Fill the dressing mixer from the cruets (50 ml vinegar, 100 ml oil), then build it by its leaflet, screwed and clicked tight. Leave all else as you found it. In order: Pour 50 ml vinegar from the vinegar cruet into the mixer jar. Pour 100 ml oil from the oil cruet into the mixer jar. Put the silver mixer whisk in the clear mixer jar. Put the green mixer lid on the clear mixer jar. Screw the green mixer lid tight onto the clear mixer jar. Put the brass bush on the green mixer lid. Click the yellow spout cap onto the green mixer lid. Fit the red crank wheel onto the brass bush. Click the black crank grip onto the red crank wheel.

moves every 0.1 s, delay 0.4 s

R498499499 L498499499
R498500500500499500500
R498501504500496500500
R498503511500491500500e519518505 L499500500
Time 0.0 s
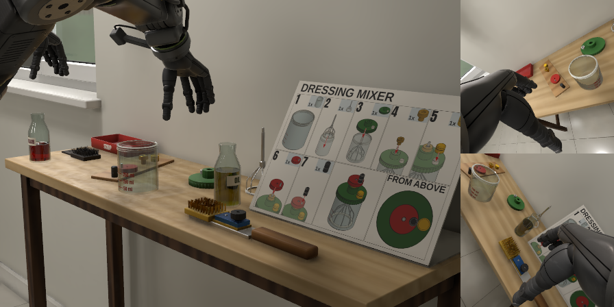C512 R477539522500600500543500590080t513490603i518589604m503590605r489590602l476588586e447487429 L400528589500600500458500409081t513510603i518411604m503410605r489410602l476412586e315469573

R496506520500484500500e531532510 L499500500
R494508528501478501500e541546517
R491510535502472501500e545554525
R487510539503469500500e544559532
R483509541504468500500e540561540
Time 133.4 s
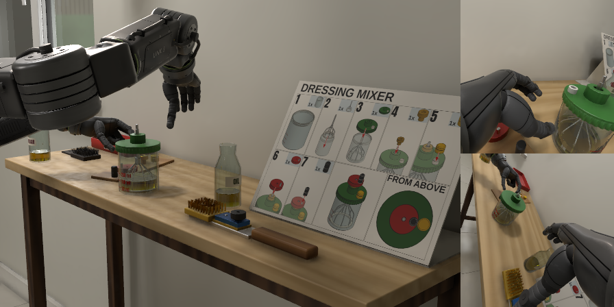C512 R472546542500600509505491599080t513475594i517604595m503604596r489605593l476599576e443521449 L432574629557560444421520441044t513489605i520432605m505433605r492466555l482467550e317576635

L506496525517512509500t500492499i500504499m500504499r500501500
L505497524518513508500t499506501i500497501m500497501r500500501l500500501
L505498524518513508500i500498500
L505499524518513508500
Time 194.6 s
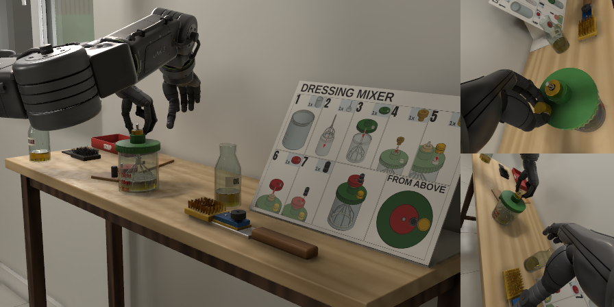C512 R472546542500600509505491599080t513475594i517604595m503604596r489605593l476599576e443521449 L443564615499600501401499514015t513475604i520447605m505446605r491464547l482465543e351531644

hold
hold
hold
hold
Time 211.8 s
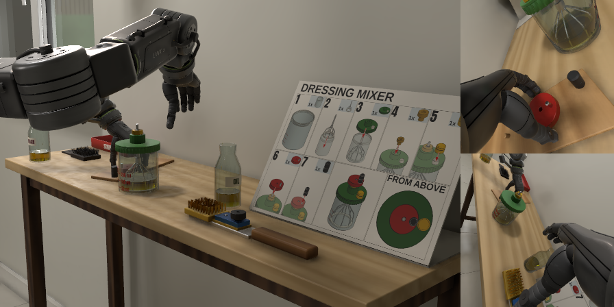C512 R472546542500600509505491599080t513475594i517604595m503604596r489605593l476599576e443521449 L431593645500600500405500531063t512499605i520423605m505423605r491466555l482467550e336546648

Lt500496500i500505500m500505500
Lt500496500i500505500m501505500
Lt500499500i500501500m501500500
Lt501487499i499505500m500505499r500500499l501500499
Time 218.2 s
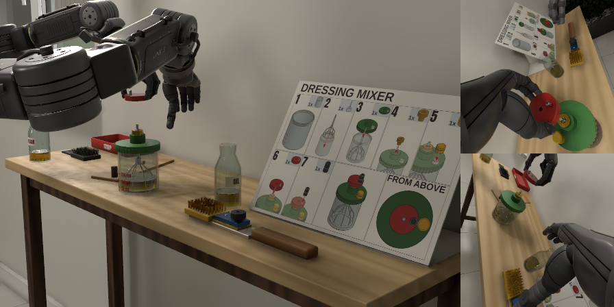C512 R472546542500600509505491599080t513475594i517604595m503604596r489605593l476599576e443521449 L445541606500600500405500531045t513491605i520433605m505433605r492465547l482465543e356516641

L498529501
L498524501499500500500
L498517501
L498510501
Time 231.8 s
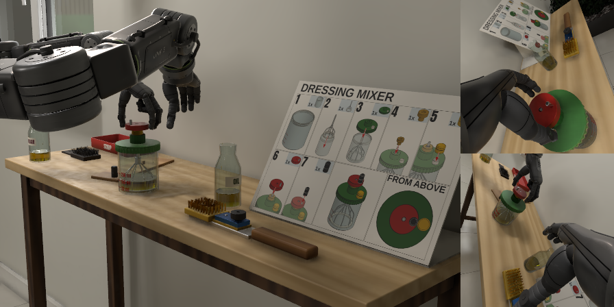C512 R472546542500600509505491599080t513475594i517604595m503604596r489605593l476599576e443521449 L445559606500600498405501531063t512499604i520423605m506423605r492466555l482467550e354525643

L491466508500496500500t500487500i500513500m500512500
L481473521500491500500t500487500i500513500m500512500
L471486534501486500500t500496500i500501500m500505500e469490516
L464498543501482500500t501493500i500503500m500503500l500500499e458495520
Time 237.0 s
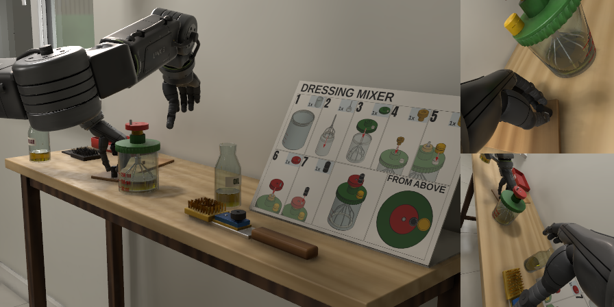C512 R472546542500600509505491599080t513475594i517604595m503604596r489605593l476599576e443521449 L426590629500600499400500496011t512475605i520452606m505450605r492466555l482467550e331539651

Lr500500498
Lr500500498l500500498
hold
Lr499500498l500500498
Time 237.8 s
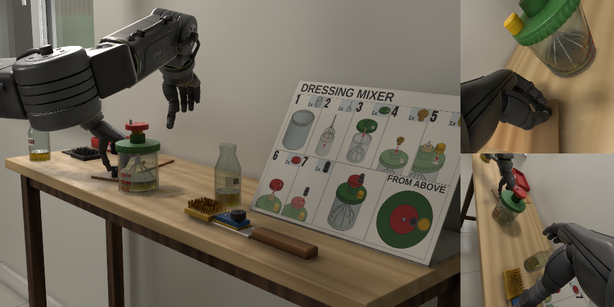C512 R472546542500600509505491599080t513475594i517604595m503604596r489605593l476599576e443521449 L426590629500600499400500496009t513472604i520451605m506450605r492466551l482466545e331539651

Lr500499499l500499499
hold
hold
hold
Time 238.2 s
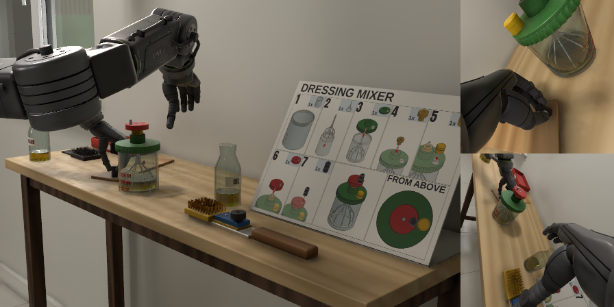C512 R472546542500600509505491599080t513475594i517604595m503604596r489605593l476599576e443521449 L426590629500600499400500496009t513472604i520451605m506450605r492466548l482466544e331539651

Lt501490497r499499499
hold
hold
hold
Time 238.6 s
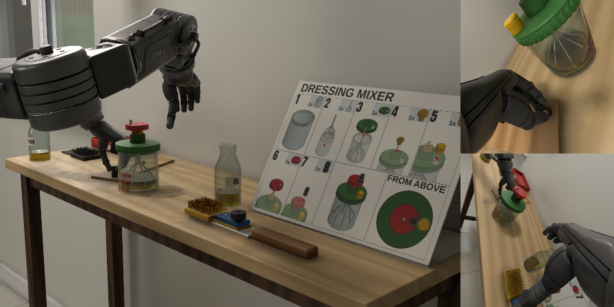C512 R472546542500600509505491599080t513475594i517604595m503604596r489605593l476599576e443521449 L426590629500600499400500496009t513472604i520451605m506450605r492465548l482465543e331539651

hold
L499492500
L499483500
L500471498
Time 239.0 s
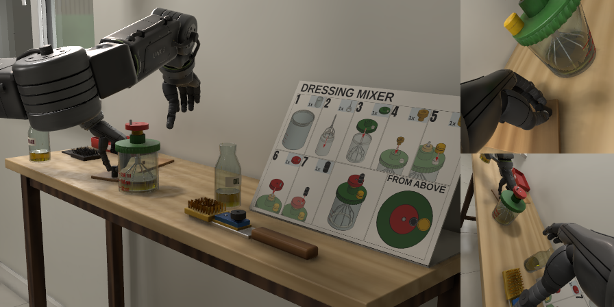C512 R472546542500600509505491599080t513475594i517604595m503604596r489605593l476599576e443521449 L426590629500600499400500496009t513472604i520451605m506450605r491465547l482465543e331539651

L501463496501501500500
L503452493500503500500e507476501
L504444490500504500500e510470500
L508440484500506500500
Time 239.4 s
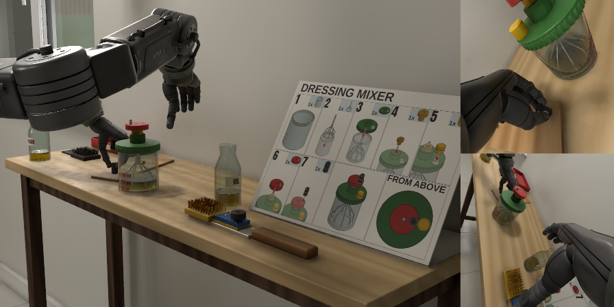C512 R472546542500600509505491599080t513475594i517604595m503604596r489605593l476599576e443521449 L426586629500600499400500496009t513472604i520451605m506450605r491465547l482465543e331538651

L511441477500509500500
L516446469500512500500
L520451463500514500500
L522455459500515500500
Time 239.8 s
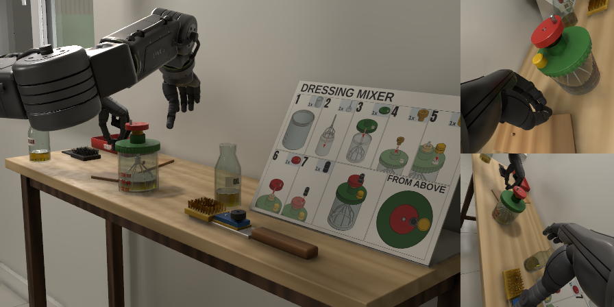C512 R472546542500600509505491599080t513475594i517604595m503604596r489605593l476599576e443521449 L427570626501600500400501499009t513472604i520451605m506450605r491465547l482465543e332530652

L522458458500515500500
L519468463500514500500
L514482471500511500500
L508499483
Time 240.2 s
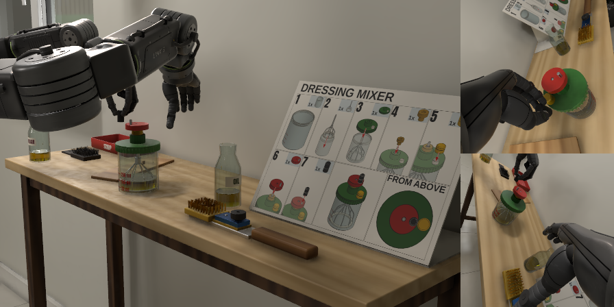C512 R472546542500600509505491599080t513475594i517604595m503604596r489605593l476599576e443521449 L434551615500600500401500514009t513472604i520451605m506450605r491465547l482465543e341521649

L503510492499503499500
L499511498
L498506500
Le500498500
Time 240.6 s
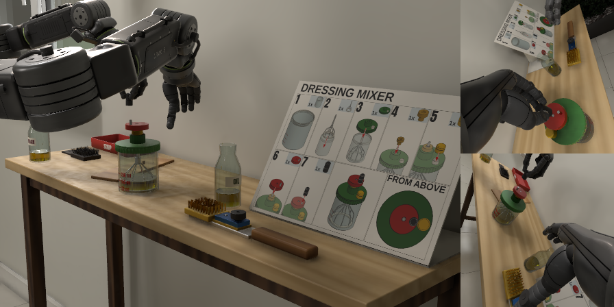C512 R472546542500600509505491599080t513475594i517604595m503604596r489605593l476599576e443521449 L441541603499600500404499529009t513472604i520451605m506450605r491465547l482465543e353516643

hold
hold
hold
hold
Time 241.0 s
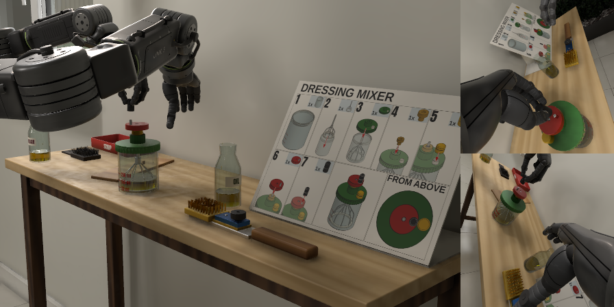C512 R472546542500600509505491599080t513475594i517604595m503604596r489605593l476599576e443521449 L441544602500600499405500531009t513472604i520451605m506450605r491465547l482465543e354518642

hold
hold
hold
hold
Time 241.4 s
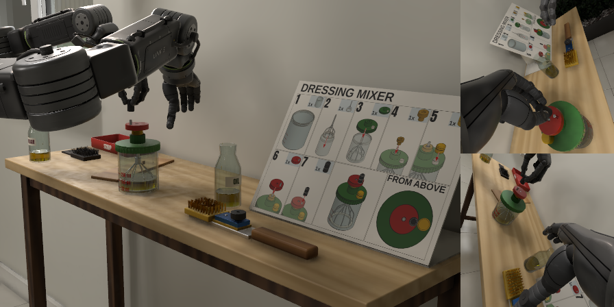C512 R472546542500600509505491599080t513475594i517604595m503604596r489605593l476599576e443521449 L441544602500600499405500531009t513472604i520451605m506450605r491465547l482465543e354517642

hold
hold
hold
hold
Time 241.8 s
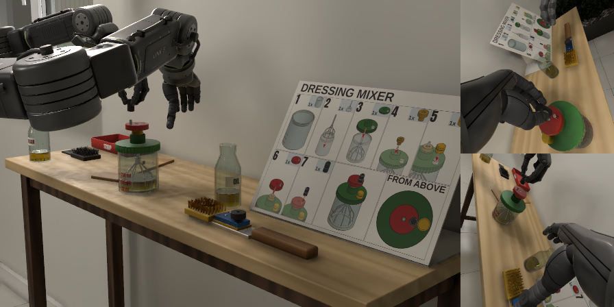C512 R472546542500600509505491599080t513475594i517604595m503604596r489605593l476599576e443521449 L441544602500600499405500531009t513472604i520451605m506450605r491465547l482465543e354517642

hold
hold
hold
hold
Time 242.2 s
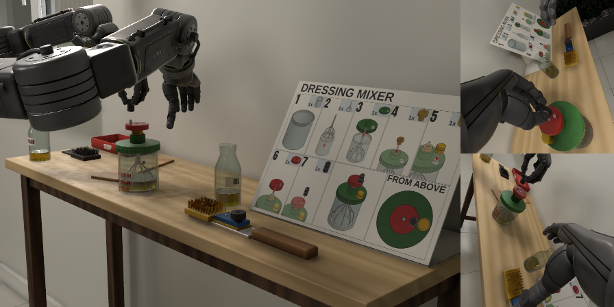C512 R472546542500600509505491599080t513475594i517604595m503604596r489605593l476599576e443521449 L441544602500600499405500531009t513472604i520451605m506450605r491465547l482465543e354517642

hold
hold
hold
hold
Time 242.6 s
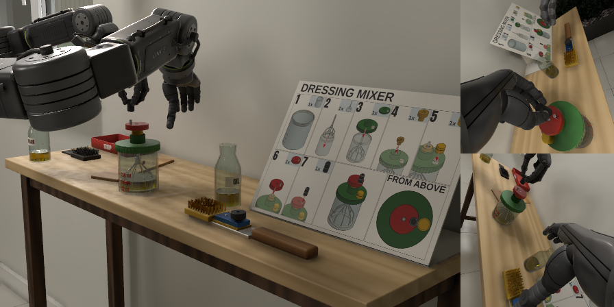C512 R472546542500600509505491599080t513475594i517604595m503604596r489605593l476599576e443521449 L441544602500600499405500531009t513472604i520451605m506450605r491465547l482465543e354517642

hold
hold
hold
hold
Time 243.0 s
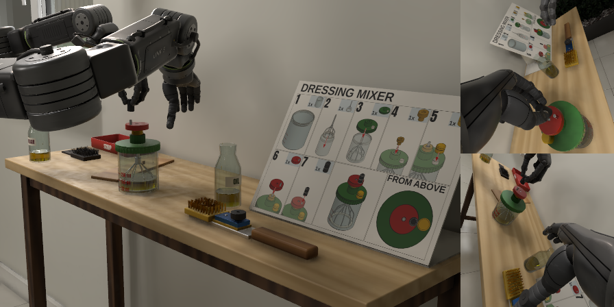C512 R472546542500600509505491599080t513475594i517604595m503604596r489605593l476599576e443521449 L441544602500600499405500531009t513472604i520451605m506450605r491465547l482465543e354517642

hold
hold
hold
hold
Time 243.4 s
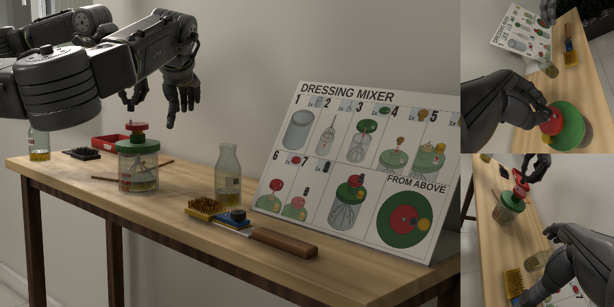C512 R472546542500600509505491599080t513475594i517604595m503604596r489605593l476599576e443521449 L441544602500600499405500531009t513472604i520451605m506450605r491465547l482465543e354517642

hold
hold
hold
L498500500
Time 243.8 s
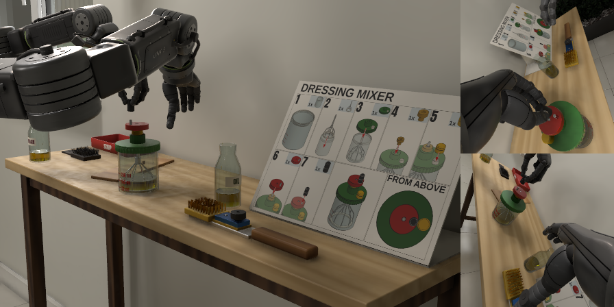C512 R472546542500600509505491599080t513475594i517604595m503604596r489605593l476599576e443521449 L441544602500600499405500531009t513472604i520451605m506450605r491465547l482465543e354517642

L497504500501500497500
L496508500502500495500
L496510500
L497510501
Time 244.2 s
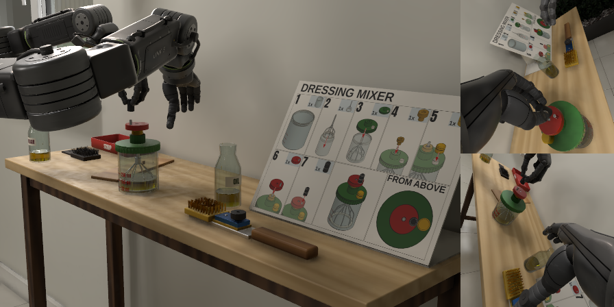C512 R472546542500600509505491599080t513475594i517604595m503604596r489605593l476599576e443521449 L441544602500600499405500531009t513472604i520451605m506450605r491465547l482465543e354517642

L498507500500500499500
hold
hold
hold
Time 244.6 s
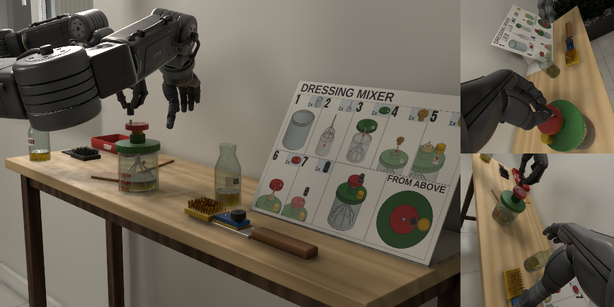C512 R472546542500600509505491599080t513475594i517604595m503604596r489605593l476599576e443521449 L441547602504600501405504531009t513472604i520451605m506450605r491465547l482465543e352518644

hold
hold
L498500500
L498501500499500500500
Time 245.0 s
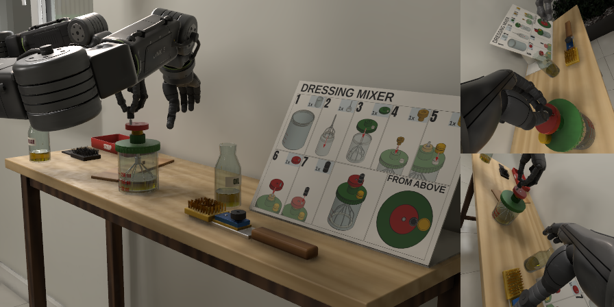C512 R472546542500600509505491599080t513475594i517604595m503604596r489605593l476599576e443521449 L441549602505600501405504531009t513472604i520451605m506450605r491465547l482465543e352520644

L498502500
L498503500
L498504500t502490497m499506498r500499500
L498504500
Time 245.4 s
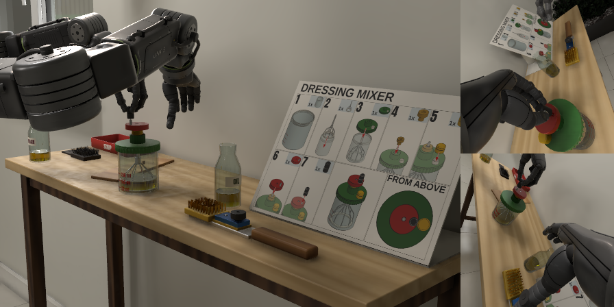C512 R472546542500600509505491599080t513475594i517604595m503604596r489605593l476599576e443521449 L441549602505600501405504531009t513472604i520451605m506450605r491465547l482465543e352520644

hold
L499501500
hold
hold
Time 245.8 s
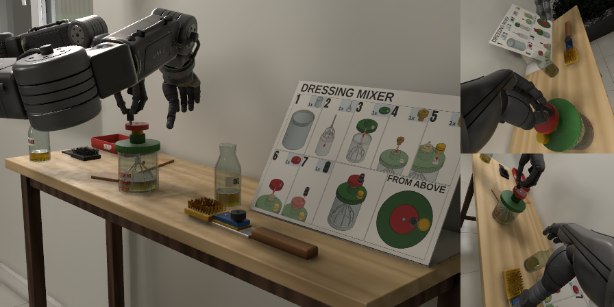C512 R472546542500600509505491599080t513475594i517604595m503604596r489605593l476599576e443521449 L441550602505600500405504531009t513472604i520451605m505450605r491464547l482465543e352521644

hold
hold
hold
hold
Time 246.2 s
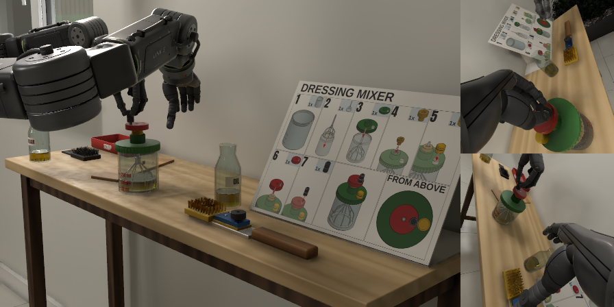C512 R472546542500600509505491599080t513475594i517604595m503604596r489605593l476599576e443521449 L441551602505600500405504531009t514472604i520451605m505450605r491464547l482465543e352521644

hold
hold
Lt500490497m500504498
hold
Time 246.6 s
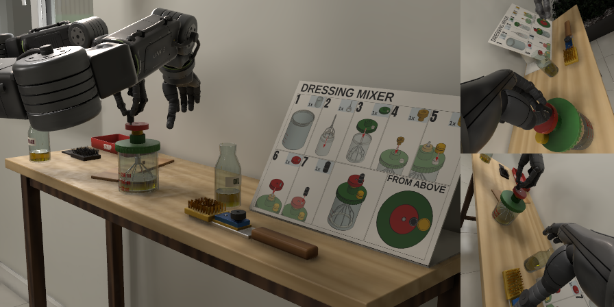C512 R472546542500600509505491599080t513475594i517604595m503604596r489605593l476599576e443521449 L441551602505600500405504531009t514472604i520451605m505450605r491464547l482465543e352521644

hold
hold
hold
hold
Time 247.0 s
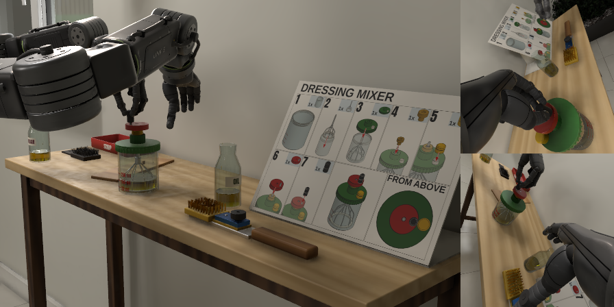C512 R472546542500600509505491599080t513475594i517604595m503604596r489605593l476599576e443521449 L441551602505600500405504531009t514472604i520451605m505450605r491464547l482465543e352521644

hold
hold
hold
hold
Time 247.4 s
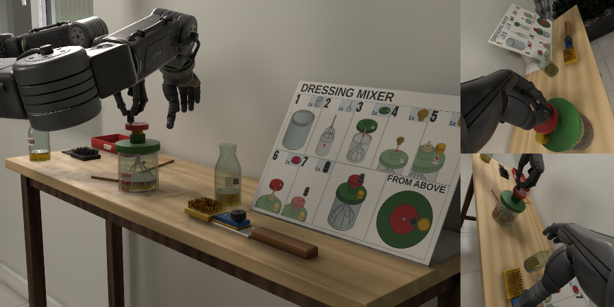C512 R472546542500600509505491599080t513475594i517604595m503604596r489605593l476599576e443521449 L441551602505600500405504531009t513472604i520451605m505450605r491464547l482465543e352521644

hold
hold
L498502500t499490497
L498504500t500486495i499507497m500507497
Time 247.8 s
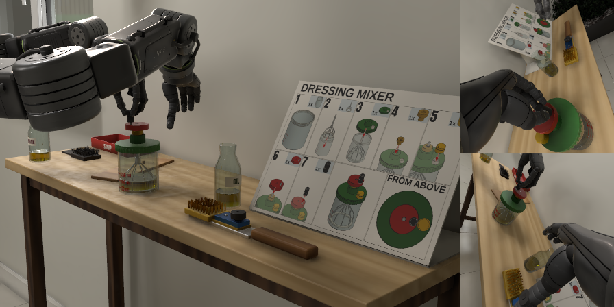C512 R472546542500600509505491599080t513475594i517604595m503604596r489605593l476599576e443521449 L441551602505600500405504531009t513472604i520451605m505450605r491464547l482465543e352521644

L498506500t500484495
L498507500i499507497m500508496
L498507500
L499509500t502482493i498508497m499509496
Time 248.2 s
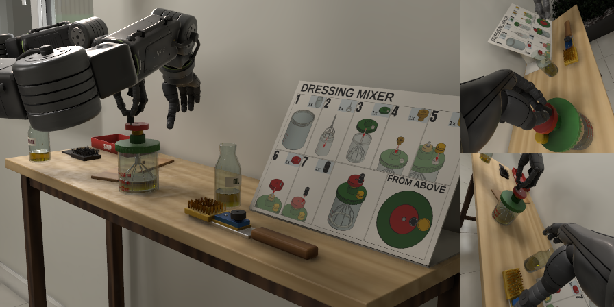C512 R472546542500600509505491599080t513475594i517604595m503604596r489605593l476599576e443521449 L441551602505600500405504531009t512472604i520452605m505450605r491464547l482465543e352521644

L499510500t502480492m499511496
L499511501t503478491i498509497m499512495
Lt503479491
L499510501i497510496
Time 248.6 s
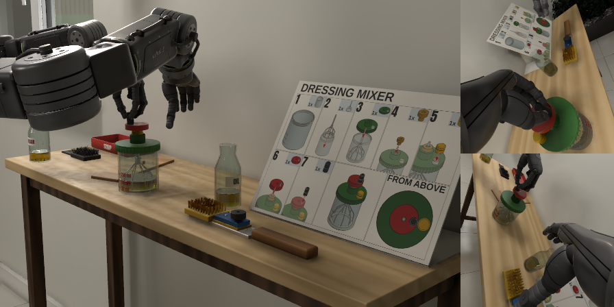C512 R472546542500600509505491599080t513475594i517604595m503604596r489605593l476599576e443521449 L441552602505600500405505531007t512471604i520452605m505450605r491464547l482465543e351522644

hold
hold
hold
hold
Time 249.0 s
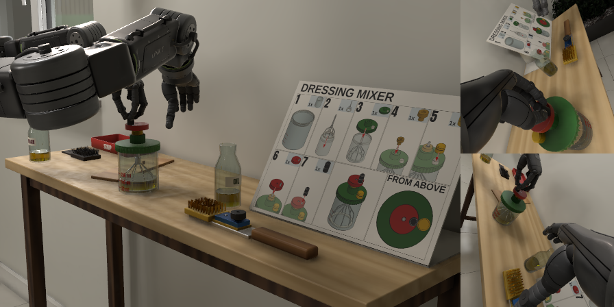C512 R472546542500600509505491599080t513475594i517604595m503604596r489605593l476599576e443521449 L440553602506600500405505531006t512470603i521453605m504450605r491464547l482465543e351523644

L500504501
L500500501
L499498501
L499496501
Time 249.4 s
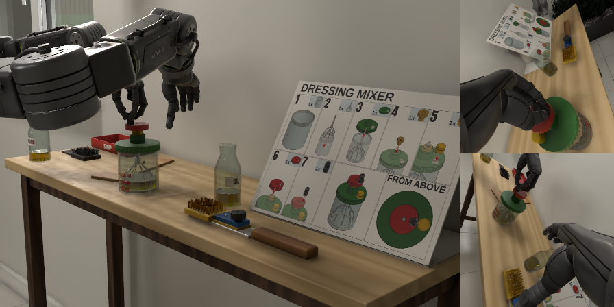C512 R472546542500600509505491599080t513475594i517604595m503604596r489605593l476599576e443521449 L441553602506600500405505531006t511470603i519453605m504450605r491464547l482465543e351523644

L498495500
L498494500
Lt502486495i499507497m501509496
hold
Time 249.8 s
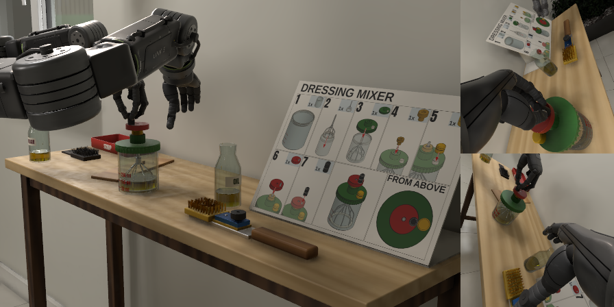C512 R472546542500600509505491599080t513475594i517604595m503604596r489605593l476599576e443521449 L441553602505600500405504531006t512470603i519453605m504450605r491464547l482465543e352522644

hold
Lt502485495
hold
hold
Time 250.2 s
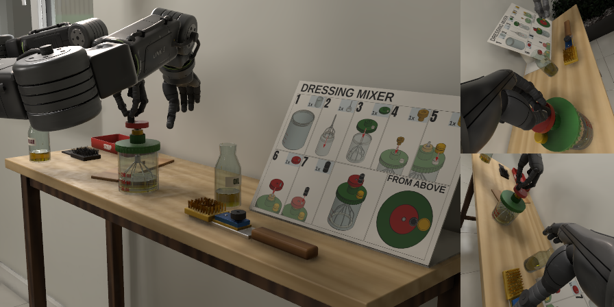C512 R472546542500600509505491599080t513475594i517604595m503604596r489605593l476599576e443521449 L441551602505600500405504531007t512471604i519453605m504449605r491464547l482465543e352522644

hold
hold
hold
hold
